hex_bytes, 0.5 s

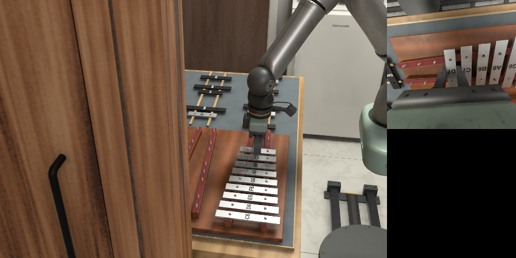R 168 797 1148, 0 100 0, -21 0 -98, 24. Base. Camera 1714, -2 53 85, 100 3 0

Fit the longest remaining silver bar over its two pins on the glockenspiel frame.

7B67A96BA80E7FB7FFA63800800800
